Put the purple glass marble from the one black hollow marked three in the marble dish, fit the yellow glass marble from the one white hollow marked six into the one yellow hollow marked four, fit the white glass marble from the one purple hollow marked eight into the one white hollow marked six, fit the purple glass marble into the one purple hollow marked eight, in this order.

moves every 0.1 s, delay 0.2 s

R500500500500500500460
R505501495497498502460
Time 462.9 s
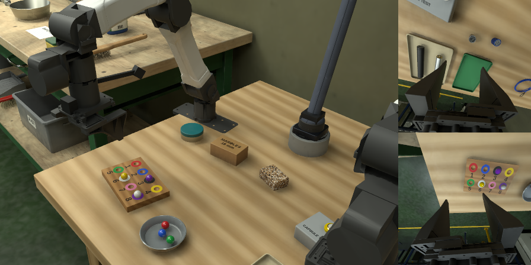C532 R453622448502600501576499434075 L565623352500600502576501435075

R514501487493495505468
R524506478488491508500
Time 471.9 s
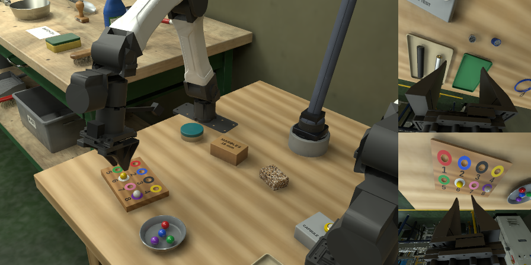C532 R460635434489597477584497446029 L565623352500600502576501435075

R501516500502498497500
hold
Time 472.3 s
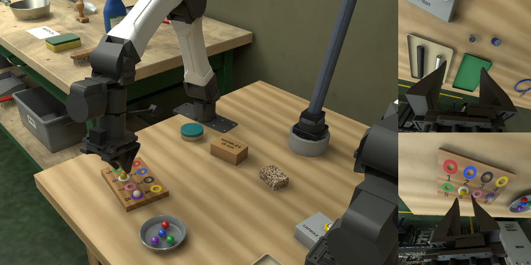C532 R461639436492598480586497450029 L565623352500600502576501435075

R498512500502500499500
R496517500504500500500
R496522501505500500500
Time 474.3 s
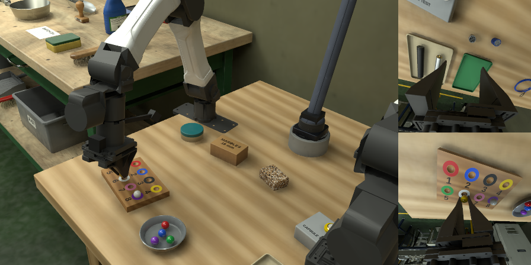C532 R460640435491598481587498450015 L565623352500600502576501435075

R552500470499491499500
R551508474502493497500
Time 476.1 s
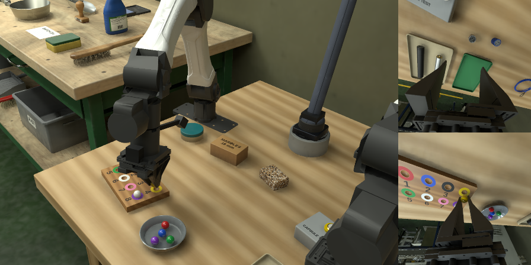C532 R480642426496598481592496461015 L565623352500600502576501435075

hold
hold
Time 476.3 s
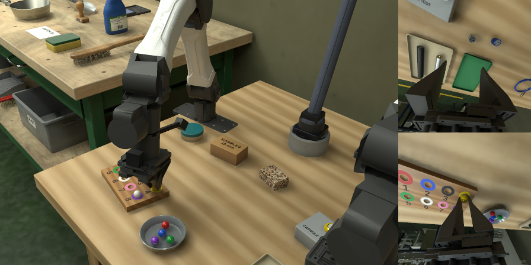C532 R480644427498599483592495461025 L565623352500600502576501435075

hold
hold
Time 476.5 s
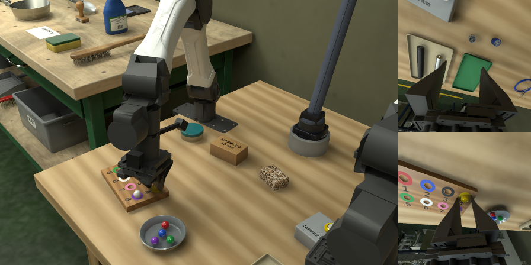C532 R480644427498599483592495461026 L565623352500600502576501435075

R502489498497500500500
R500473494492500502503
R493466489490500503500
R484464485490501504500
R473475480493502503500
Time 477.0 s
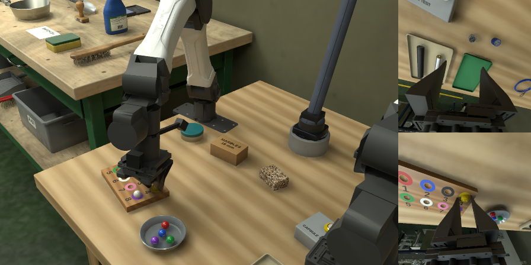C532 R480644427498599483592495461029 L565623352500600502576501435075

R465489479498503502500
R469503486503503501500
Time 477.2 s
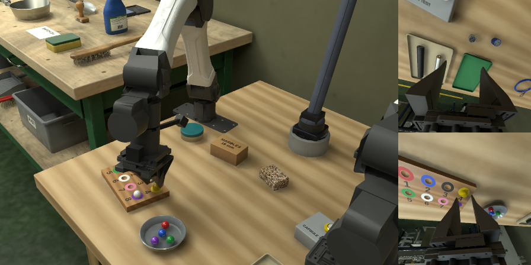C532 R479639426496598479592495461029 L565623352500600502576501435075

R481517496507502499500
R494522506509500498500
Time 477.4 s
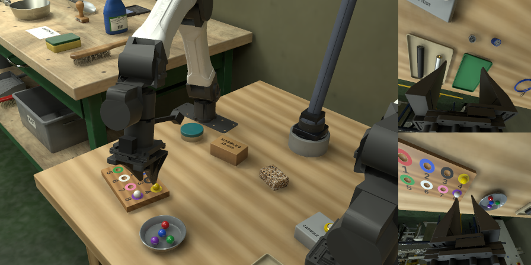C532 R475634421493596473591495460029 L565623352500600502576501435075

R500518509508499498500
hold
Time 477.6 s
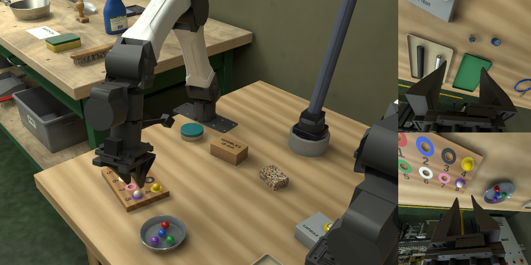C532 R470635418492596474590496458029 L565623352500600502576501435075

R499507504
hold
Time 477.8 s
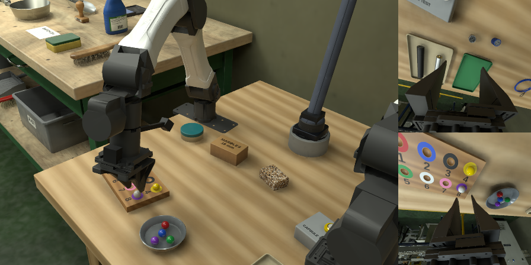C532 R470638419494597478590496458029 L565623352500600502576501435075

hold
R498513506506500500500
R498519509508501499500
R499524510510501499500
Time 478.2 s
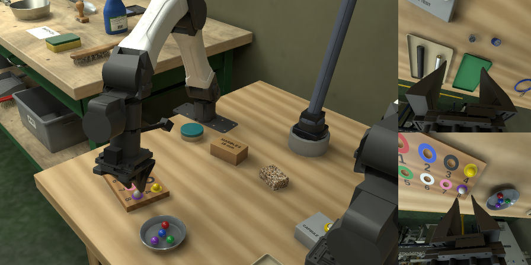C532 R470639419494597478591496458029 L565623352500600502576501435075

R499524510510501499500
R499518508
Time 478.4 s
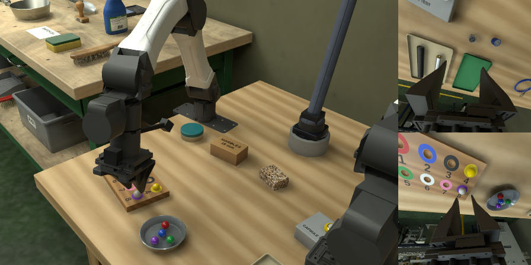C532 R470639420494598479591496458029 L565623352500600502576501435075

hold
R498507504
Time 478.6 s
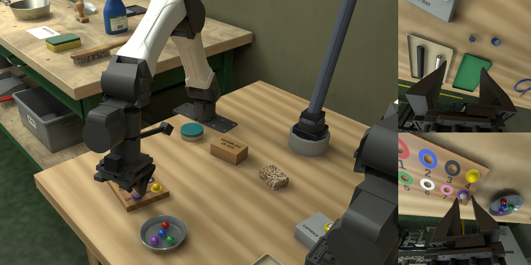C532 R471644421495599484590497457029 L565623352500600502576501435075

R498507504503500500484
hold
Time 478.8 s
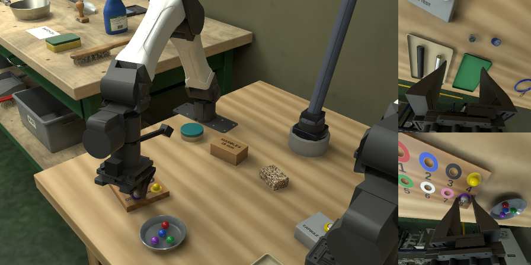C532 R471644421495599485590498457029 L565623352500600502576501435075

hold
hold
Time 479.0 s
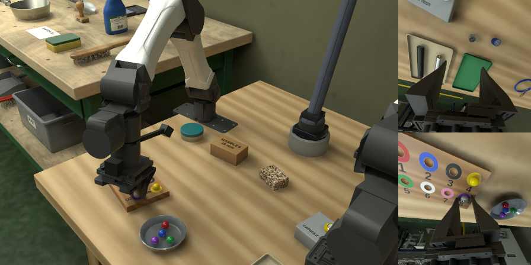C532 R471644421495599485590498457020 L565623352500600502576501435075

hold
R499507503503500500497
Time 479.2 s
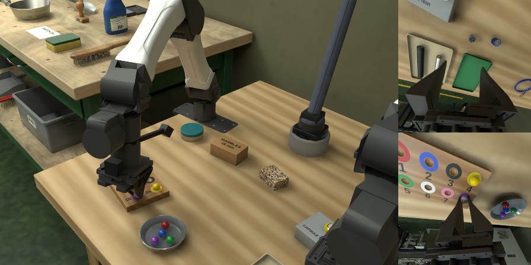C532 R471644422495599485590498457015 L565623352500600502576501435075

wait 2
R497489500498500502500
R495473497493500504500
R491465500491501505500
R487461507489502505500
R480467520490504504500
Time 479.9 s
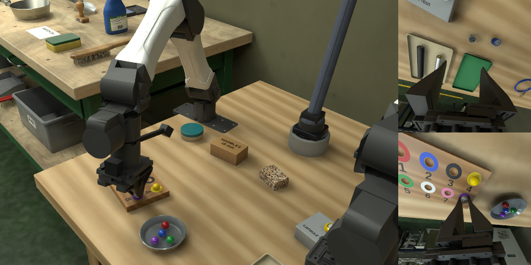C532 R470643421495599484590498457015 L565623352500600502576501435075

R474481535493506502500
R473495541496506501500
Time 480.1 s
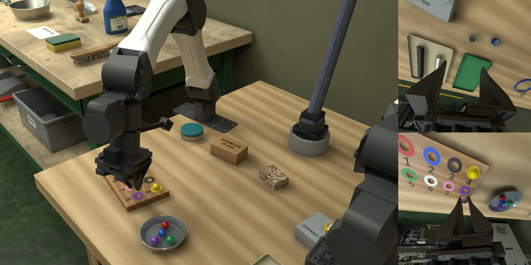C532 R469637421492597478590497457015 L565623352500600502576501435075

R478503539498504500500
R488511527500501499500
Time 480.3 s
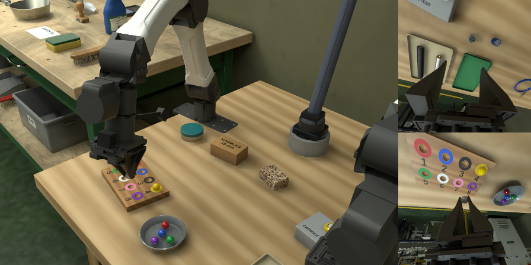C532 R465634427490597476588497453015 L565623352500600502576501435075

R496516513501499497500
R499516504501498497500
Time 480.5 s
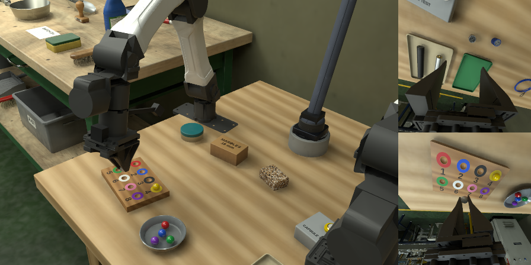C532 R462636434490597478586498449015 L565623352500600502576501435075

R501514499501498497500
R501514499
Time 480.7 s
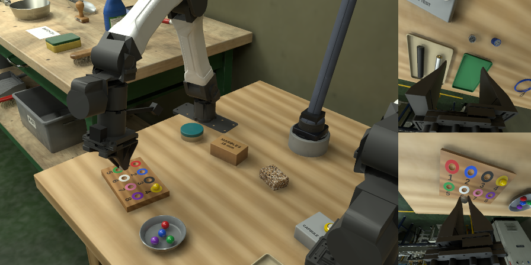C532 R461638437491597480586498449015 L565623352500600502576501435075

hold
hold
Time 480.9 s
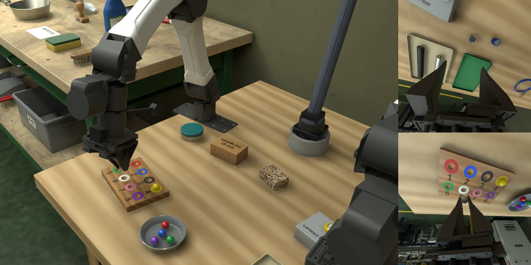C532 R461638436491597479587497450015 L565623352500600502576501435075

hold
R499510500502500499500
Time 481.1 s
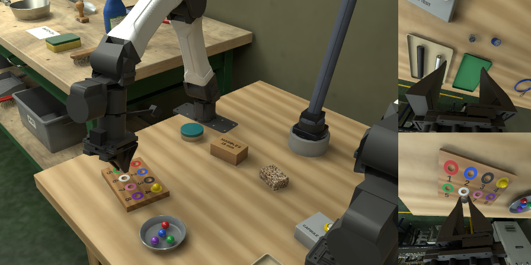C532 R461639436492598480587497450015 L565623352500600502576501435075

R497513499503500500500
R497517500504500499500
R497518500504500499500
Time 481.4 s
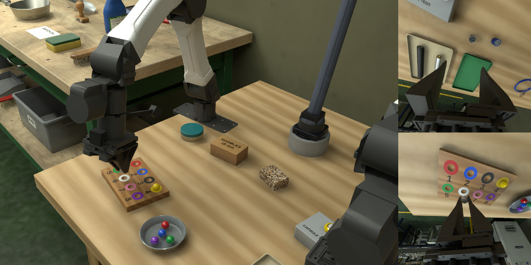C532 R461640436492598480587497450015 L565623352500600502576501435075

R497517500504500499500
R497515500503500499511
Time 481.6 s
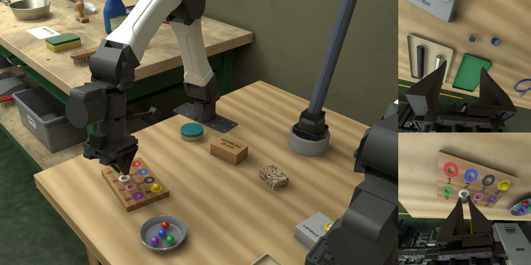C532 R461642437493598482587497450015 L565623352500600502576501435075

hold
hold
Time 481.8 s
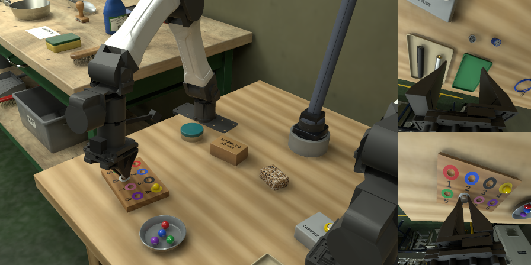C532 R461644437494599484587497450015 L565623352500600502576501435075

hold
hold
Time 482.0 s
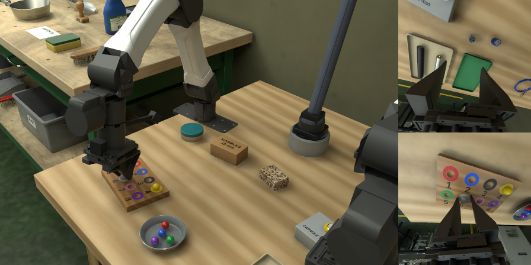C532 R461644437494599484586497450026 L565623352500600502576501435075

hold
R495490496497500504500
R494473493492500506500
R494462486489501508500
R496456477488502509500
R501466464490504508500
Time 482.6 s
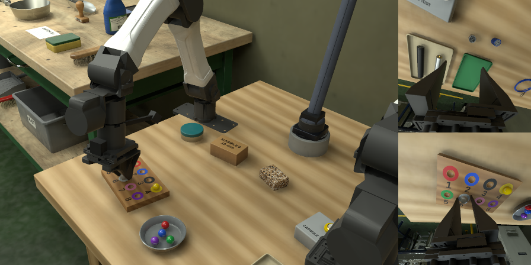C532 R461643437494598484587497450026 L565623352500600502576501435075

R508483452494506505500
R517496443497507503500
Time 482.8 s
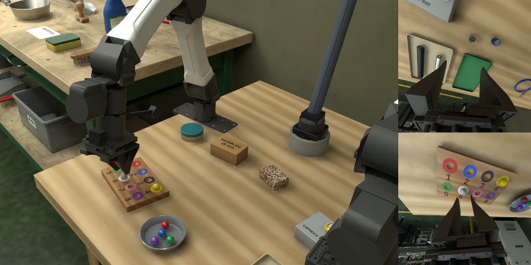C532 R461637434490597478586497450026 L565623352500600502576501435075

R524506438499509501500
R529510439500511500500
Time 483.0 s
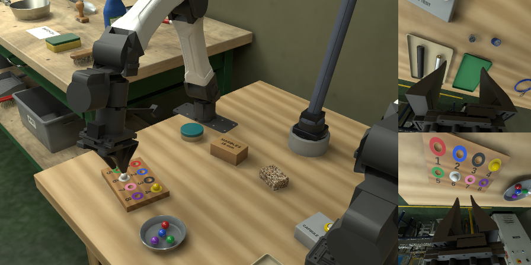C532 R461632426486595472586498449026 L565623352500600502576501435075

R534508440499512500500
R537505440497513500500
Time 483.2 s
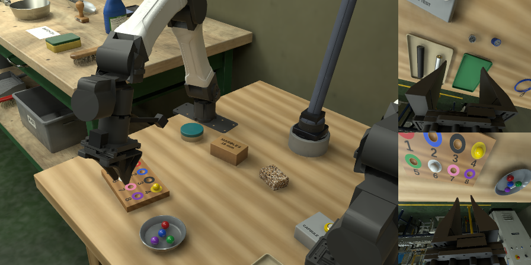C532 R465633416485594471585497448026 L565623352500600502576501435075

R539505441496513501500
R537511450497513500500
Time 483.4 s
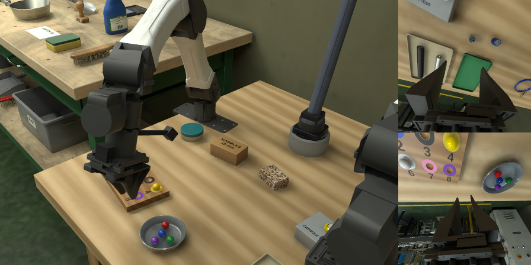C532 R470634407484594470583496445026 L565623352500600502576501435075

R531518462500512500500
R520522479
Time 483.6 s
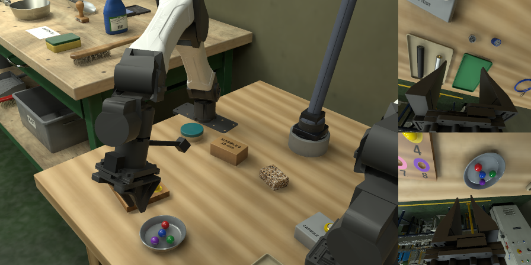C532 R476633397483593466581494442026 L565623352500600502576501435075

R509523492505508500500
R502521501
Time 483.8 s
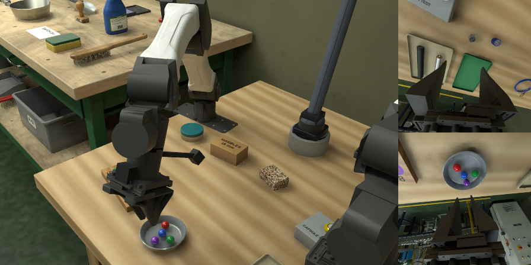C532 R481635390482592465579492439026 L565623352500600502576501435075

R499517503505504500500
hold
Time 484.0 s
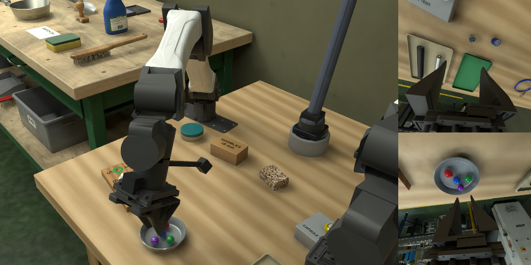C532 R483638389481593467577493437026 L565623352500600502576501435075

hold
hold
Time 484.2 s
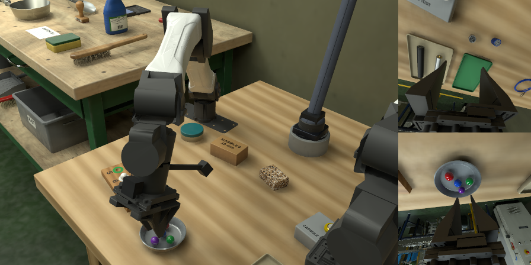C532 R483639389481593468576494435026 L565623352500600502576501435075

hold
R497512500503501501500
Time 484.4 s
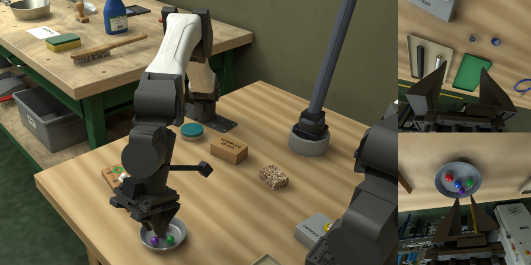C532 R483640390481593469576494435026 L565623352500600502576501435075

R496518500503501502500
R495522501504501502500
R496523501504501502500
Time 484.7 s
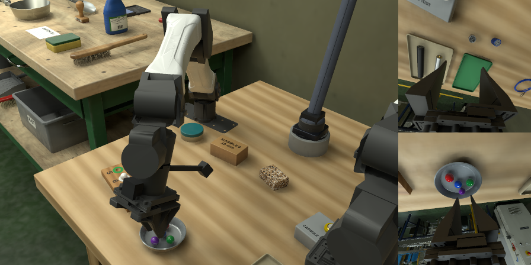C532 R483640390481593469576494435026 L565623352500600502576501435075

R496523501504501501500
R497522502504500501500
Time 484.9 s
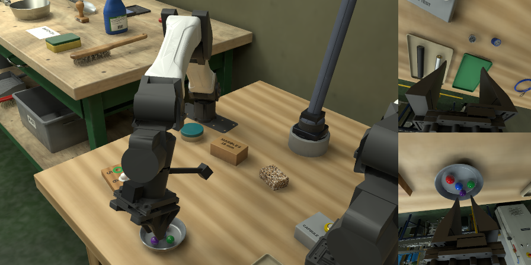C532 R483642390481594470576495435026 L565623352500600502576501435075

R497520502
R498516501503500501500
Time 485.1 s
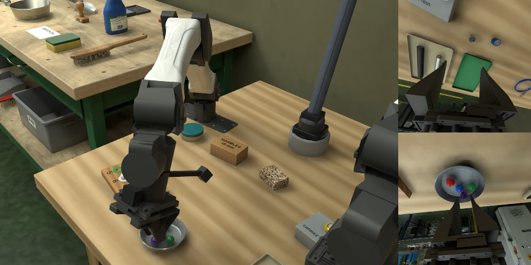C532 R483643390481594472576496435026 L565623352500600502576501435075

hold
hold
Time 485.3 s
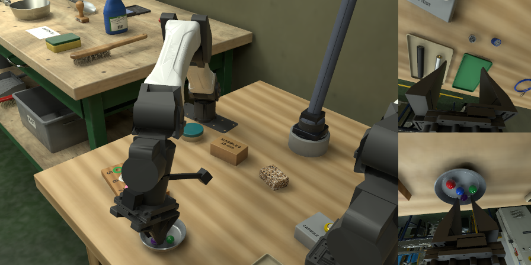C532 R483645390481594472576496435026 L565623352500600502576501435075

R498513502503500501500
R498513503
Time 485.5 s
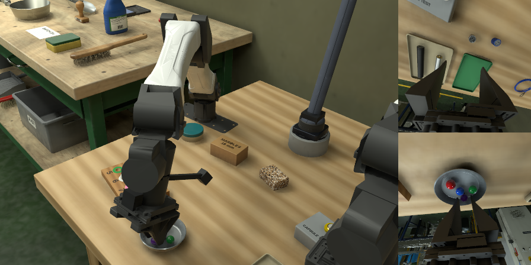C532 R483645390481594473576496435026 L565623352500600502576501435075

hold
R498512503
hold
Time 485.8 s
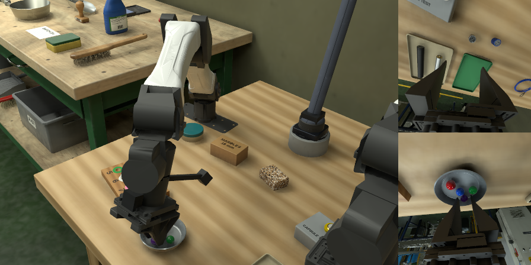C532 R483645390481594473576497435026 L565623352500600502576501435075

hold
R498512503503500501487
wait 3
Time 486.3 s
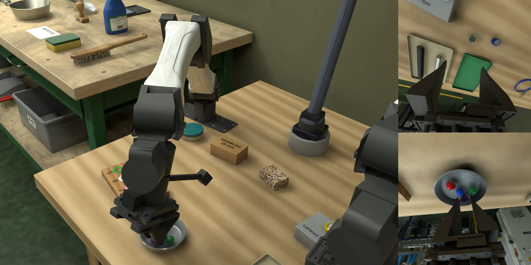C532 R483645390481594473576497435019 L565623352500600502576501435075

hold
R498512503503500501497
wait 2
R497490499498500501500
R496470497494500502500
R495457501492499502500
R492448508491497501500
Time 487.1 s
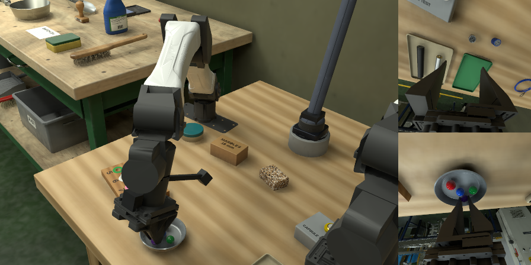C532 R483645390481594473576497435015 L565623352500600502576501435075

R487450521493493501500
R480462535498491500500
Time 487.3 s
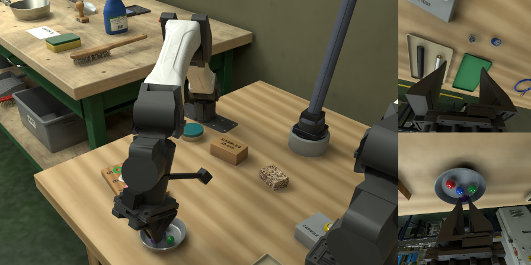C532 R482642390480594471576496435015 L565623352500600502576501435075

R476480547503488499500
R475494554507486498500
